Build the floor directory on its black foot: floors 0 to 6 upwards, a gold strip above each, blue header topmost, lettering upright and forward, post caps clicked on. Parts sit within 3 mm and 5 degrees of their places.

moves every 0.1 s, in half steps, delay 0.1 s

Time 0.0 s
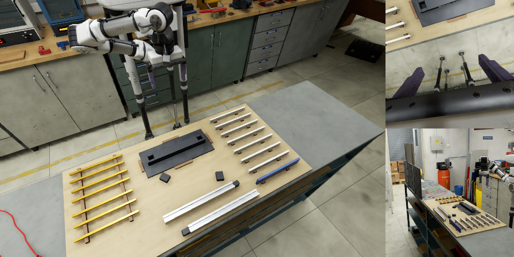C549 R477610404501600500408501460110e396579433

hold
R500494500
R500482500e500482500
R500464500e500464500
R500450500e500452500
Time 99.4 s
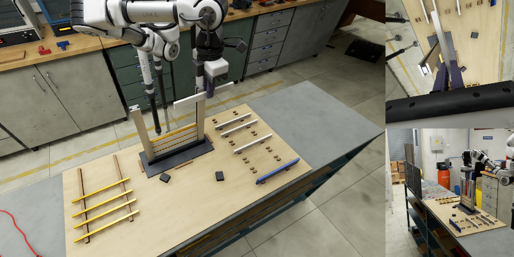C549 R510593365503600501544500410007e427548398

R395458504
R403472505502500499500
R427502503
R455526501
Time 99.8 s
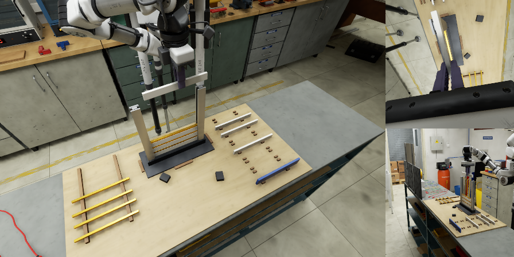C549 R489586366504600501544499410007e413552407

R479522500
R495508498
hold
hold
R500504500
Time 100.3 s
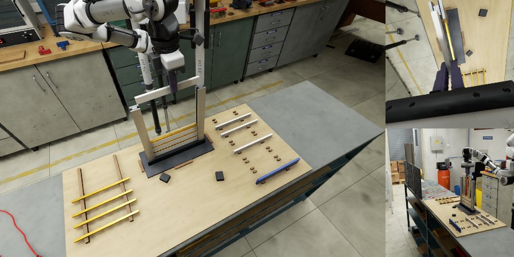C549 R485589366504600502544500410007e408556409

R500516500499500498500
R498524501
R495520498
R494512497
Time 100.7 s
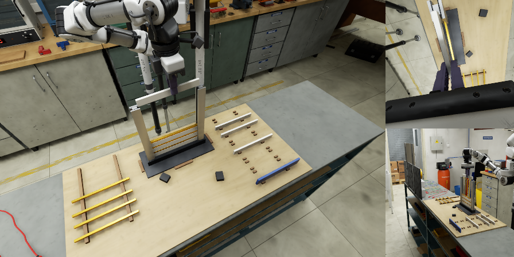C549 R485592366504600501544499410007e407558409

R496512497499500503500
R500522500497500504500
R503540501497500506500
R503558501
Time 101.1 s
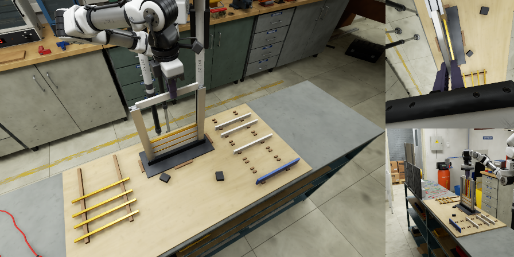C549 R484595366503600501544499410007e406559408

R502578499
R500592500
R500600500
R500600500
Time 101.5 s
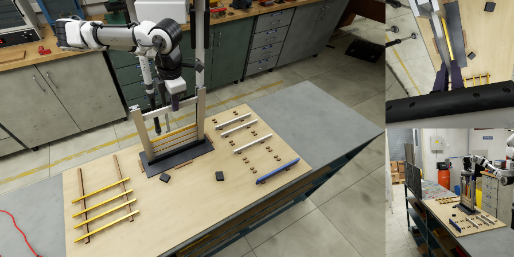C549 R485611366501600500544499410007e404566406

R500596500
R501586502
R501566502
R500544500498500501513
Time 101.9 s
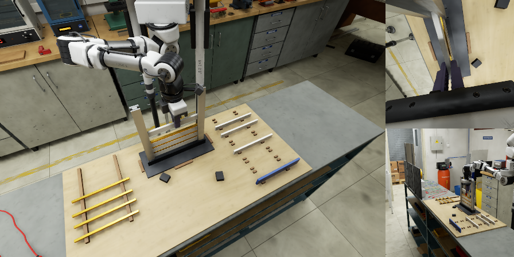C549 R485631366501600500544499410007e402576403

R500522500
R500506500500500500500
hold
hold
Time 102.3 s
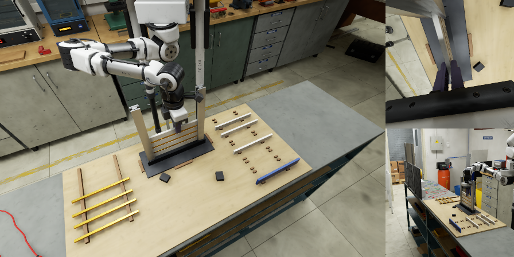C549 R485636366501600499544499410007e401579403

hold
hold
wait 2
R501478502
R505448504
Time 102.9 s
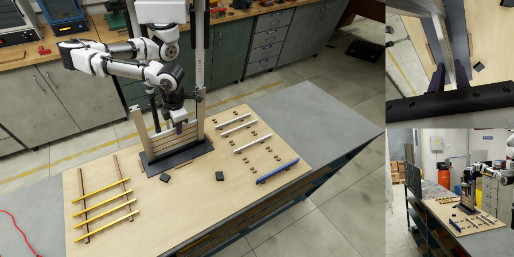C549 R485637366501600500544499410020e401579403

R493428524
R475426550
R450436563
R432446564500500500506
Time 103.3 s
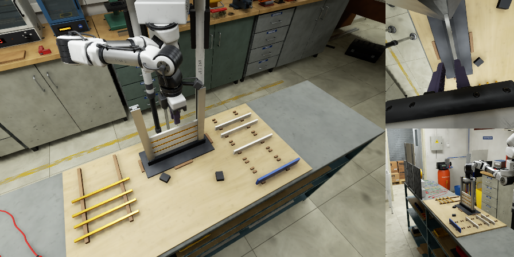C549 R483624371501600499544499410020e400575407

R415466548
R402484528
R394506505
R394524484
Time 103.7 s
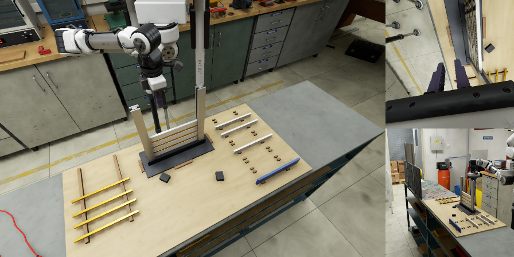C549 R466616380501600499544498410026e389578424

R401538467
R408546459
R413550452
R416552445
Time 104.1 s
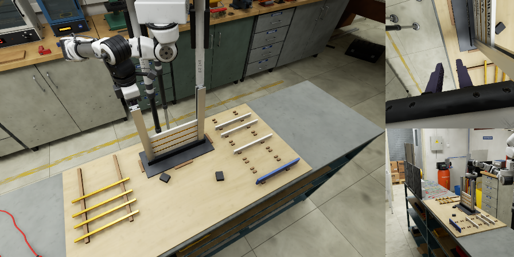C549 R446622375501600499544499410026e382590435

R419554439
R426554433
R433554427
R440552419
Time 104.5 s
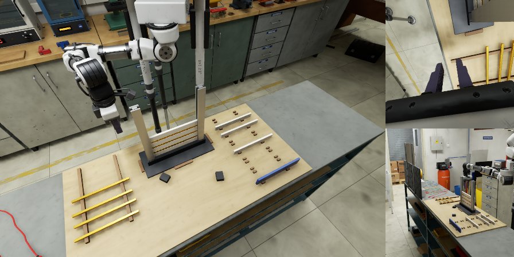C549 R429633363501600499544499410026e381599437

R450550411
R460548405
R476544400499500503500
R491540394
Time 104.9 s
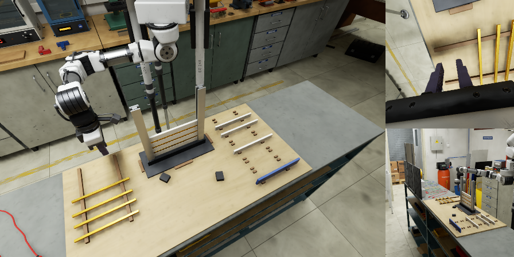C549 R419643345501600499544499410026e384604428

R502534399
R510526413
R510516442
hold
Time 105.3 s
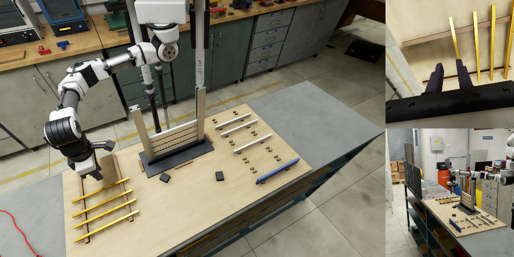C549 R418650326501600500544500410026e392606412

R501502493
hold
R501502497500500500500
R502520499
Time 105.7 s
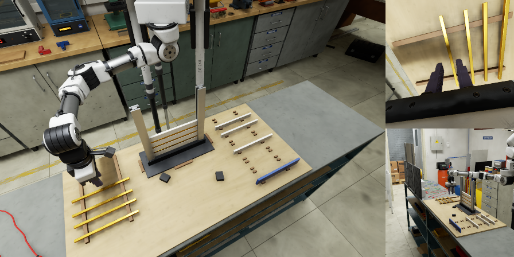C549 R418651323500600499544499410026e394606409

R502544499
R502560499
R500562500
R500550500
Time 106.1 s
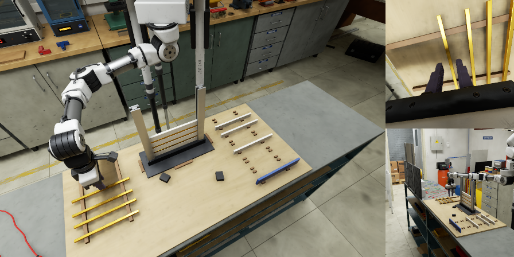C549 R419658322500600500544499410026e394610409

R500534500500500500474
R500518500
R500508500
R500502500
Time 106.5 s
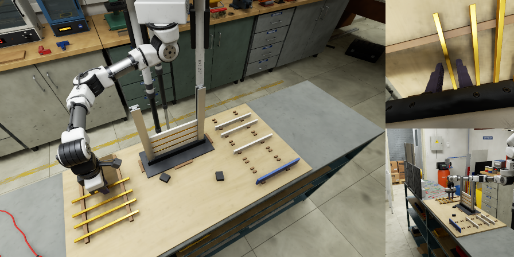C549 R419666323500600500544500410026e394615410

hold
hold
hold
hold
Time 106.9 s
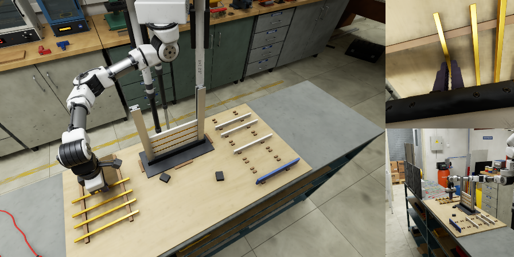C549 R419667323500600500544499410007e394615410

R500490500
R500462500
R502428499
R504402503
R507392505
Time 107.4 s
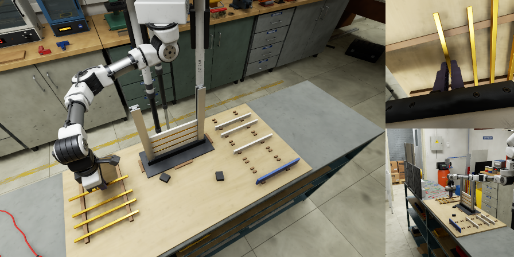C549 R419659322500600499544499410007e394612410

R510388506
R513388507
R515388508
R519390510
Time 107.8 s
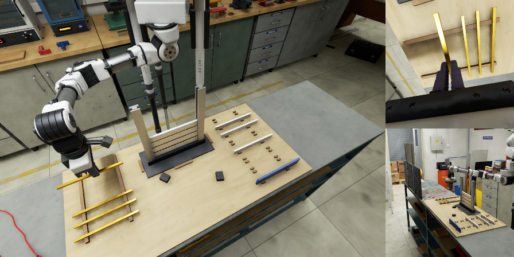C549 R421636324500600499544499410007e394602408

R523390513
R527392517
R532394521
R538398525
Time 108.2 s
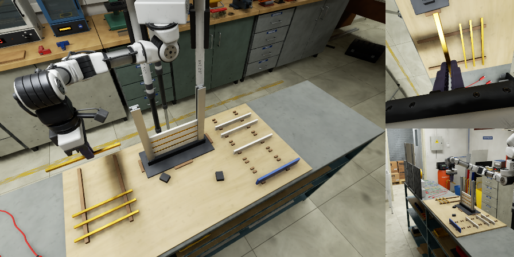C549 R425613326500600499544499410007e397591405

R547402529
R556410536501500497500
R566422542
R576436548
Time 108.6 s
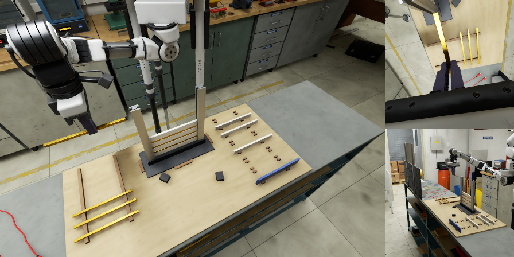C549 R435593333501600499544499410007e400576406

R586454554502500499500
R590470558
R593486559503500496500
R596498560
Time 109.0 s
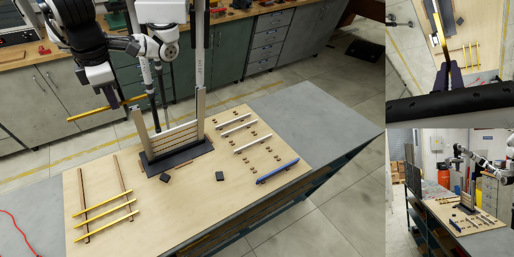C549 R452583344501600500544499410007e403567407

R597504562
R597506562501500497500
R597510562
R587520556
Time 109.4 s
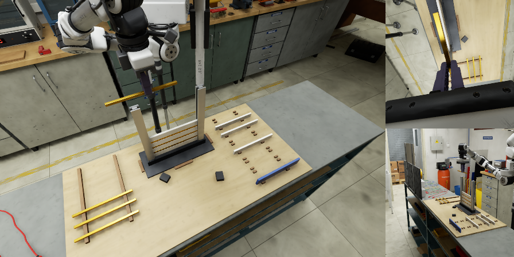C549 R471582357503600501544499410007e405565405

R562538539
R537546523501500497500
R516532509
hold
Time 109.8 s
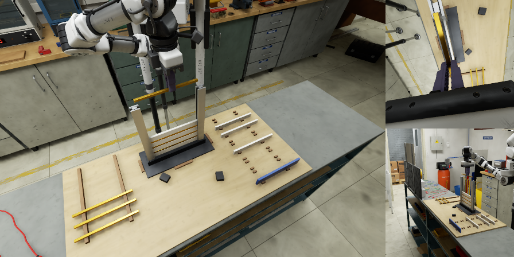C549 R485589366503600501544499410007e408566402

hold
hold
R497508499
R497520499
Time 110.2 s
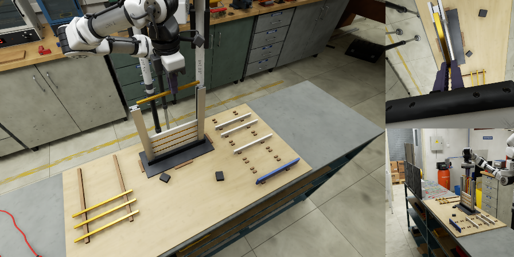C549 R486590366504600501544499410007e408567401

R497522499
R496514497
R495510498501500502500
R497514499499500503500
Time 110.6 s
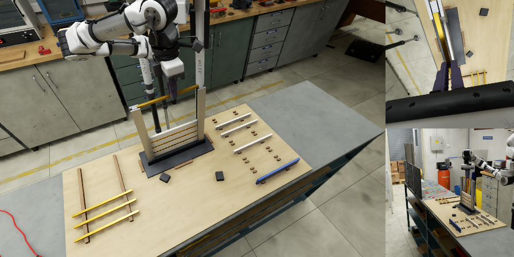C549 R485594366504600501544499410007e407569401

R500534500498500505500
R503556501498500505500
R503580501
R502598499
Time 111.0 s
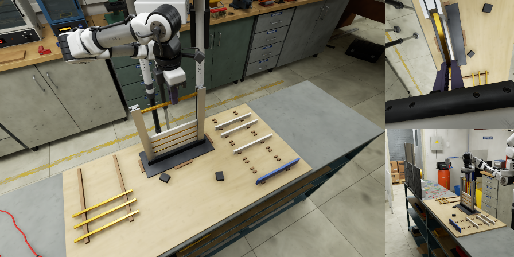C549 R485603366501600501544500410007e406572400

R500608500
R500608500
R500590500
R500564500498500501513
